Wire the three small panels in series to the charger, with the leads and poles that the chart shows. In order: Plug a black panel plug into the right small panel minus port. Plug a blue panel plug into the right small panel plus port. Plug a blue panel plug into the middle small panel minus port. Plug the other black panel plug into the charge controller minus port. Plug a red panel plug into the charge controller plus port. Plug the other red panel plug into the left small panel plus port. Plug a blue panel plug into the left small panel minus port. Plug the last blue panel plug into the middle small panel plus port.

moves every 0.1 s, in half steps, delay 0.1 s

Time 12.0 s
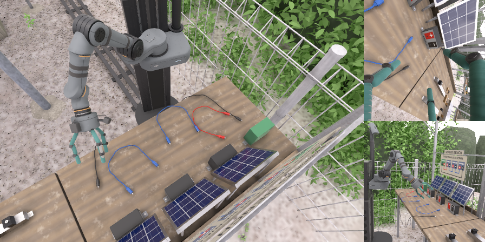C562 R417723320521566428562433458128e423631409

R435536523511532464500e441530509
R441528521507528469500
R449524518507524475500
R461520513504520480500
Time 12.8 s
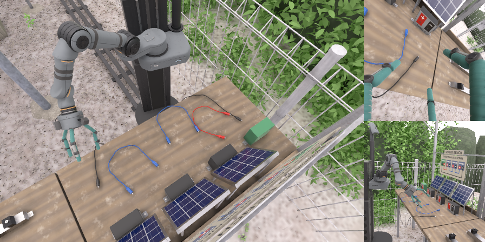C562 R398733327522564426518423439128e405641411

R500500500
hold
R500502500500500500460
R504514496501502499460
R508526491501504499460
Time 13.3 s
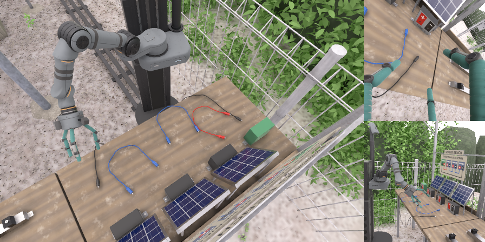C562 R398734327522564426518423439126e405641411

R511534488500506500460
R511536488500506500460
R511536488500506500460
R508534488500508500460
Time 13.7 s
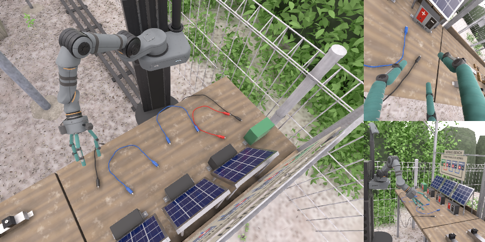C562 R400741325519564426515423438094e406644407

R509534489500508500460
R511536488501506501460
R511536488501506501460
R511536488500506500464
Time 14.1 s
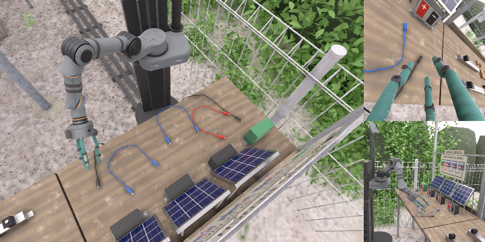C562 R403749322515565425513424436058e407649402

R509536489500506500500
R508534488500506500500
R509530489500506500500
R508526491500506500500
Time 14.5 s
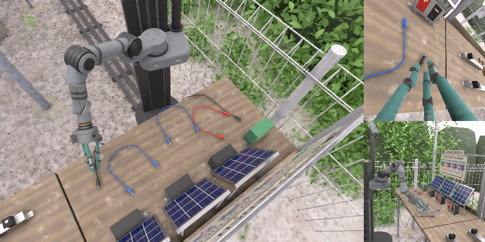C562 R405757319512565425510424436026e409655397

R503516495
hold
R500500500
hold
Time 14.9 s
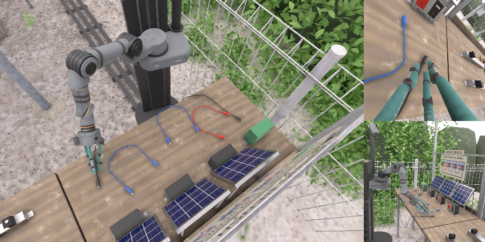C562 R405760318511565424508424436026e410658394

hold
hold
R503516482499490501500
R504534465499480501500
R501536465500480500500
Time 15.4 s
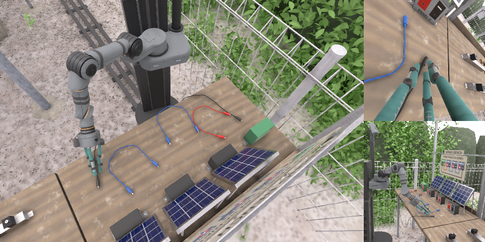C562 R406762316514564425512423437026e409660393

R499526474500486500500
R499516487
R502512496
R502510496500500500500
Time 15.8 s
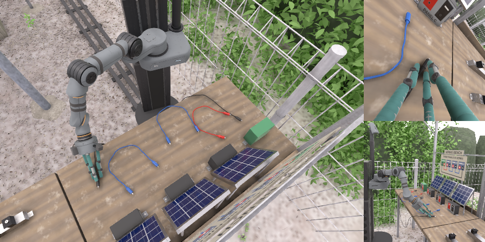C562 R406767311521564426517423438026e407669391

hold
R500510494500500500474
hold
hold
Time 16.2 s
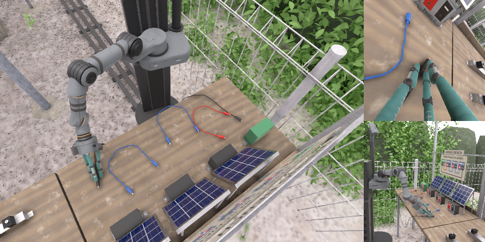C562 R406767311522564426517423439024e406669391

R498508494
hold
hold
hold
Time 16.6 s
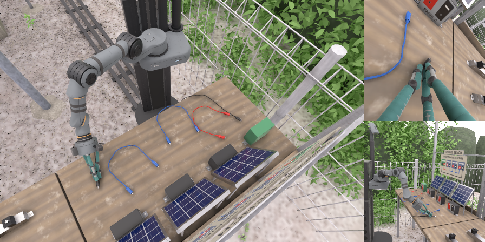C562 R406768311521564426517423438010e406670391

hold
hold
hold
R509480489498496507500
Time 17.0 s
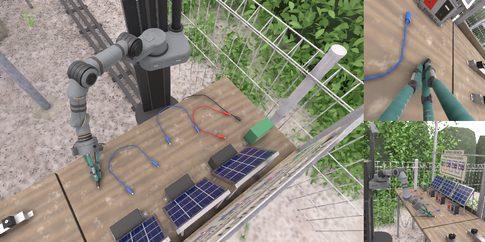C562 R406768311521564426517423439010e407670391

R518458476495492512500
R534452459492488521500
R541462447489484523500
R548480439487484525500
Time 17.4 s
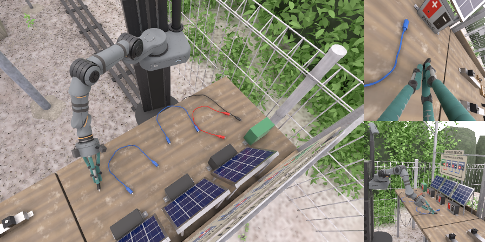C562 R411760304519563425531423444010e411665390

R548494436486484526500
R549500435487484528500
R548500436487484528500
R546502440487484525500
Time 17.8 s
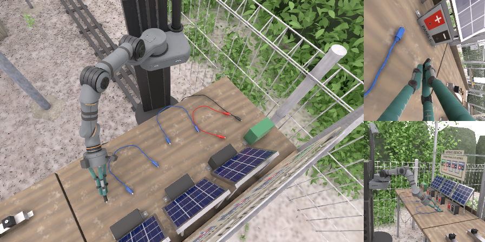C562 R421759290517559421552427456010e421668383

R540502446487486522500
R531500457489490518500
R523500469494492514500
R511500482497496508500
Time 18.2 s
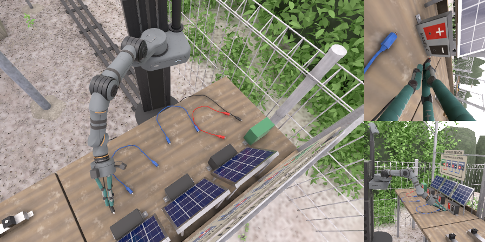C562 R430759279516556419567433468010e429674378

hold
hold
hold
hold
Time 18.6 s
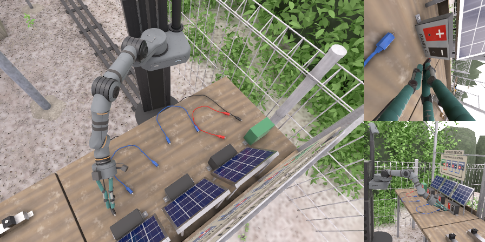C562 R430759278516555418569435469010e430675377

hold
hold
hold
R503500497
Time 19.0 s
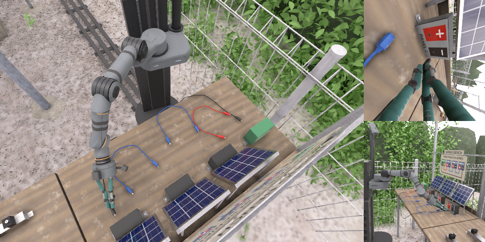C562 R430759278516555418569435469010e430675377

R512502484500494500500
R522502470500490500500
R519502473
R514500482
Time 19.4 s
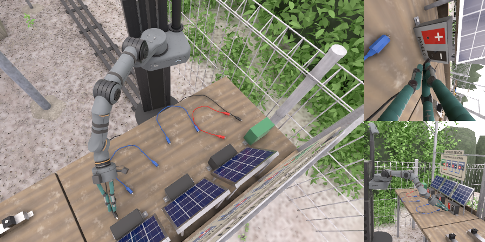C562 R433759274520555419570434472010e431678376

R509498486
R508498488
R514500485499498499500
R518500484497496500500
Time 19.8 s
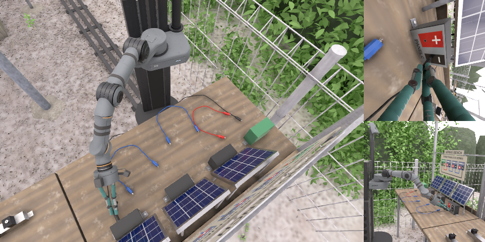C562 R435759271520555419570434472010e433681375

R525500480
R531500475496496498500
R537500472
R540498470494494500500
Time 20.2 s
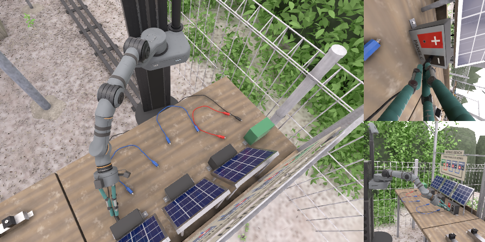C562 R436759269521555419570434473009e434684374

hold
R535500477
R521500487499498499500
R507500496500500500500
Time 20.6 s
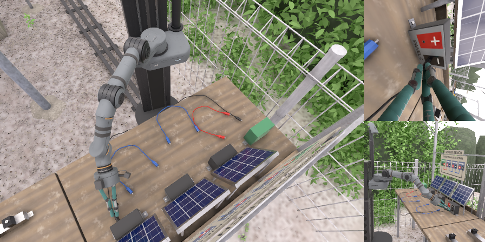C562 R436759269520555419570434473010e435684374

R501500501500500500500
R498500504500500500500
R498500504
hold
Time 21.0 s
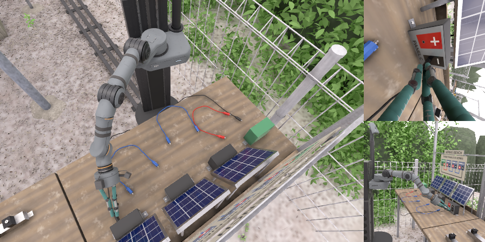C562 R436759269520555419570434473010e435682374

hold
R498500504500500500517
hold
R497500503
hold
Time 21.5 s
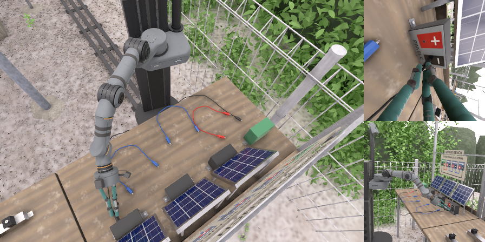C562 R436759270520555419570434473017e434682374

hold
hold
hold
hold
R489474521505502493503
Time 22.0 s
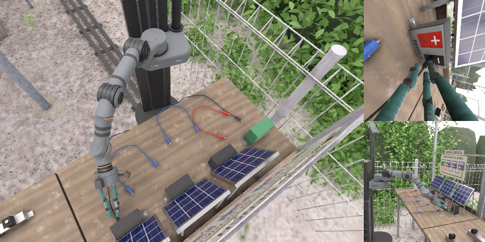C562 R436759270520555419570434473027e434682375

R482452543511504485500
R488456567515504478500
R503478585520502474500
R516496590522504470500
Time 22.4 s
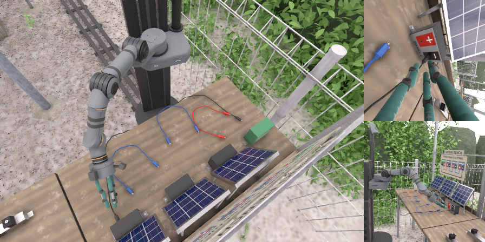C562 R434752281524559423561429465030e430670378

R522508588523504469500
R521522581523504469500
R516534569520502471500
R511538552517502477500
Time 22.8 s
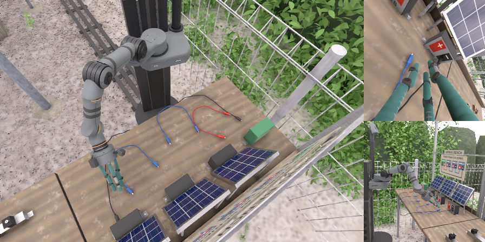C562 R438754298535563431543424452030e426661383

R508534533512502484500
R505522517508500491500
R501508507
hold
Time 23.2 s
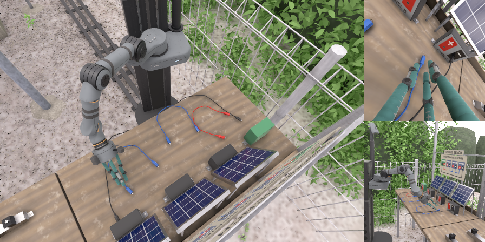C562 R439760305541564436534423446030e422664383

hold
hold
R508518488500498500500
R517536477499496501500
R518538478
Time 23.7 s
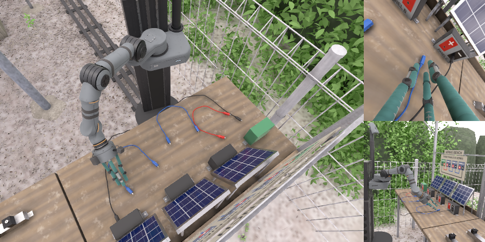C562 R440761304542564436535424446030e422666383

R512526484500498500500
R505514490
R502508496
hold
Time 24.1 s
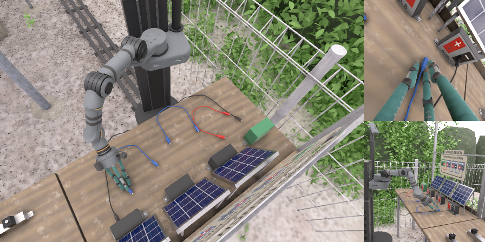C562 R443767300544564437536423447030e424672380

R500508497499500501470
hold
R500508494500502500500
hold
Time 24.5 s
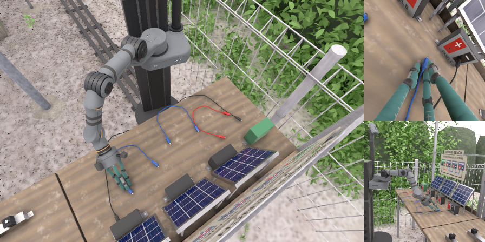C562 R443767301544564437536423447022e424673380

hold
hold
hold
hold
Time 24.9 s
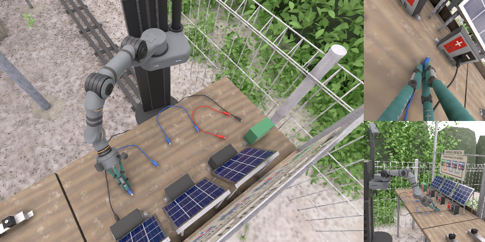C562 R443768300543564436536423447010e424673380

hold
hold
R501478492492500509500
R503460482486498520500
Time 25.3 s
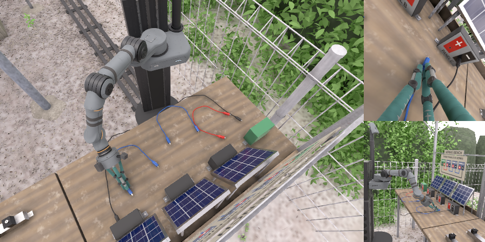C562 R443768300543564436536423447010e424673380

R506460473483498526500e528462505
R507470469481500527500e528480502
R504482465481500527500e532490493
R502490463481498527500e529502488
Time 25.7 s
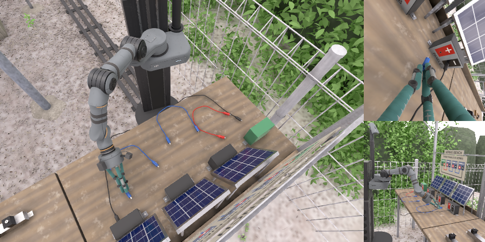C562 R444760294532563429550425457010e430666380

R506498462480498526500
R503500468482500524500
R501500480489500515500
hold
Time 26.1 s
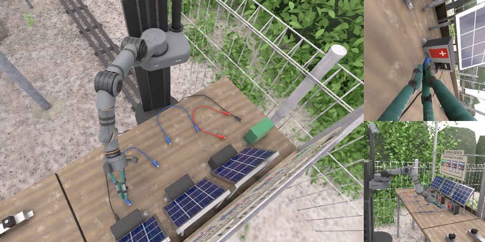C562 R444759287522558421564431467010e436668378

hold
R500500500
hold
hold
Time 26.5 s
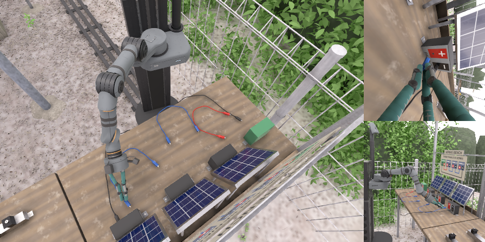C562 R444759286520557420566432468010e436668377

hold
R508500488493512495500
R514500477488522492500
R517504477490518495500
R512502484
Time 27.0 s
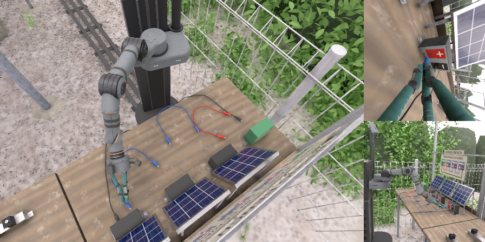C562 R446759283516553416561428466010e440670376

R508500488
R508500491
R513500488500498500500
R518500484497496500500
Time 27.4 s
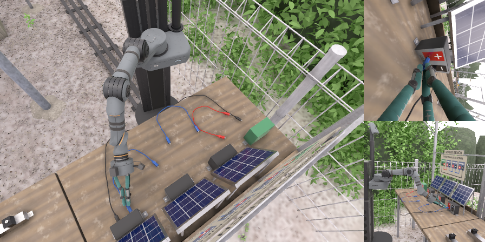C562 R448759280513551415559427466010e443672374

R522500480
R528500478497496500500
R533498474497494500500
R533498476496494498500
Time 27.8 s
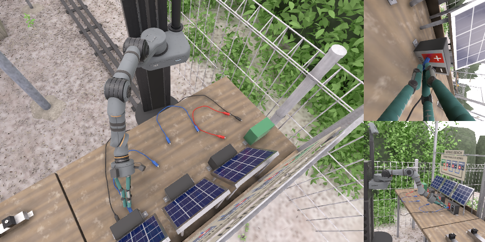C562 R449759278514551415559427466010e444673374

R534498475
R531498478494494500500
R519498486497496500500
R506500495500498500500
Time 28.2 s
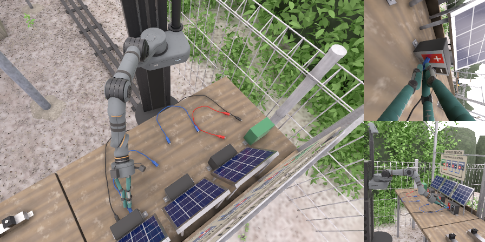C562 R449759278514551415559427466010e444673374

R500500500500500500500
R497500503
R498500504501500501500
hold
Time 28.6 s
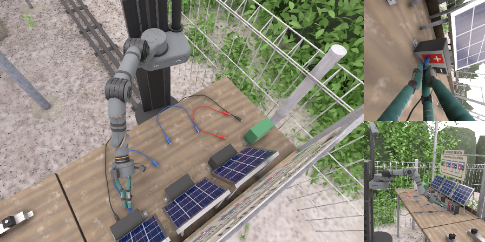C562 R449759278513551415559427466010e444672374

R497500503
hold
R496500504500500500517
hold
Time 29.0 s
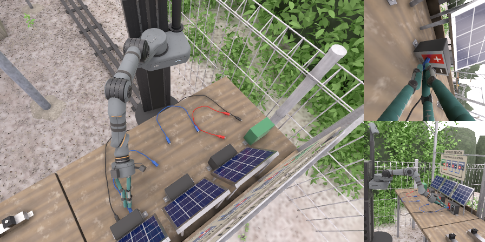C562 R449759278513551415560428466010e444672374

hold
hold
hold
hold
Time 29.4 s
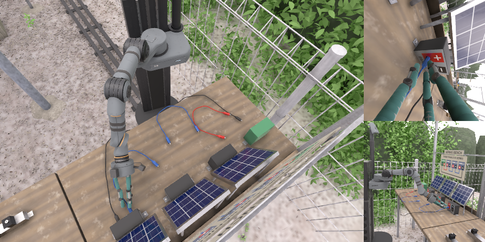C562 R449759279513551415560428465027e444672374

hold
hold
R490474519503498497500
R485452543507494493500
R496454571512488489500
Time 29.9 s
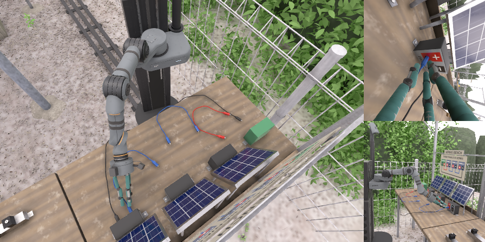C562 R448756282515552416559427465027e443669375

R517474592515484487500
R534492598516482485500
R542502599518480484500
R543506603518480484500
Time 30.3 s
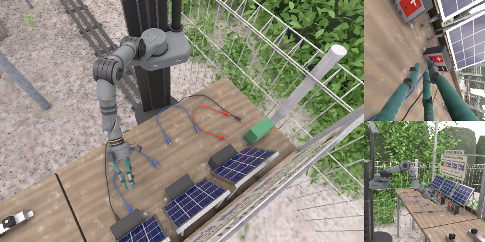C562 R452751301529559424556426463027e436655383

R543506603518482484500
R543506603518482484500
R544510600518480484500
R537522587518482484500
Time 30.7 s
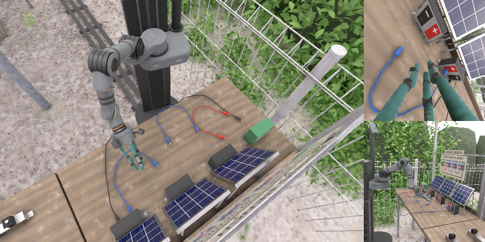C562 R461751323545563437552424461027e433649388

R530534570516484485500
R521538548512486489500
R515534532509490492500
R507520517
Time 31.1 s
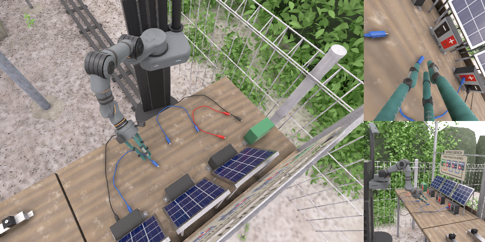C562 R467758336556564448549423459027e429652388

R501508507501498499500
hold
hold
hold
R510516491
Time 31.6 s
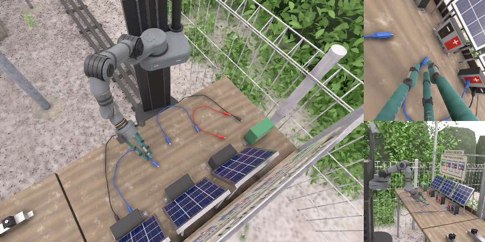C562 R468760338558564450549423458027e428655387

R521532481500498500500
R522532480
R514524485501498501500
R507516493
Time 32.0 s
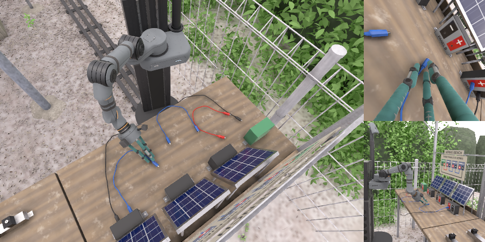C562 R471765335559564451549423459027e431660383

R501512499
hold
R501510499501502499473
hold
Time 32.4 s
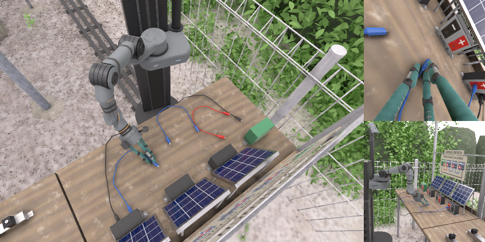C562 R472767334559564451550423459026e431662382

R501510499501500501500
hold
hold
hold
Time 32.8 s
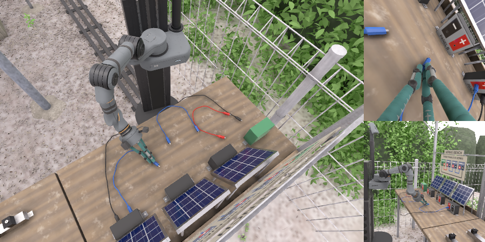C562 R472767334559564451550424459011e431662382

hold
hold
hold
hold
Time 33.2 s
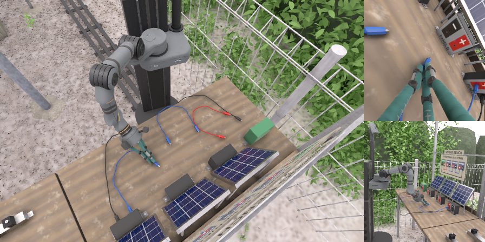C562 R472767334559564451549423459009e431662382

R516476494500506503500
R536452487497512505500
R566452478494518508500
R587468471491522508500
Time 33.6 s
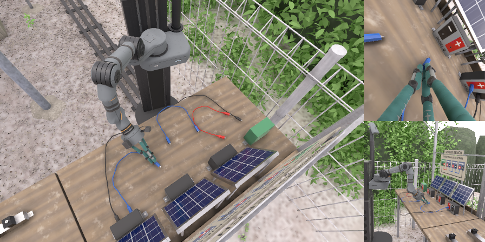C562 R475762332556565448549424458009e437657383

R588486470490522509500e619486499
R578496473491520508500
R558500481493516507500
R542502487494512505500
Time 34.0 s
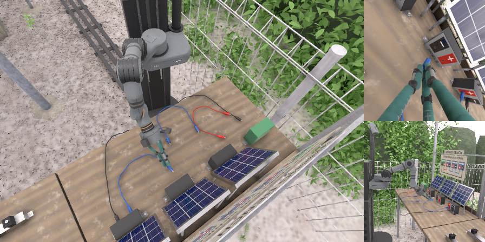C562 R493758326542564436547424455009e461652382

R525502492497508503500
R510500496
hold
hold
